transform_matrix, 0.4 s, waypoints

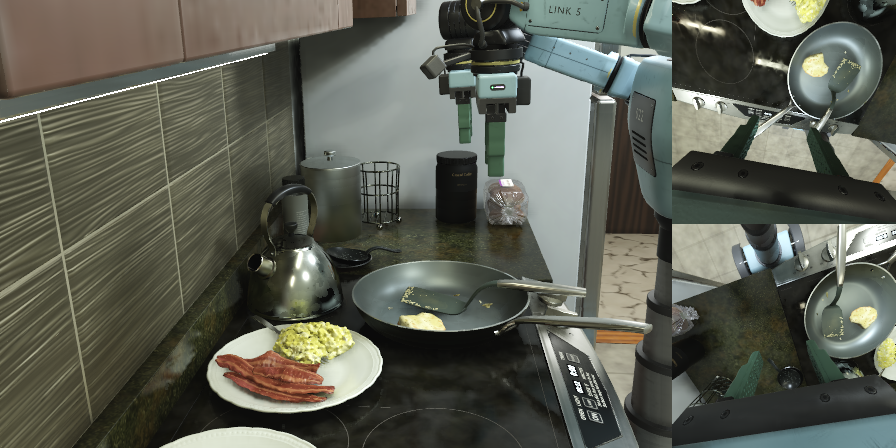R 418 -4 289, -6 1 -100, 8 100 0, 61. L 393 353 313, -2 0 -100, -2 -100 0, 67. Camera 467 1276 517, 15 -94 -30, -99 -15 -4
right matrix: -0.995 0.077 -0.056 0.418 0.077 0.997 0.007 -0.004 0.057 0.003 -0.998 0.289; gripper: 0.061
left matrix: 1.000 -0.017 -0.020 0.393 -0.017 -1.000 0.004 0.353 -0.020 -0.004 -1.000 0.313; gripper: 0.067

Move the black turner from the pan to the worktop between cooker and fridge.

right matrix: -0.866 0.414 -0.282 0.405 0.411 0.909 0.072 -0.009 0.286 -0.053 -0.957 0.243; gripper: 0.060
left matrix: 0.985 -0.118 -0.124 0.312 -0.113 -0.993 0.045 0.275 -0.128 -0.031 -0.991 0.215; gripper: 0.060
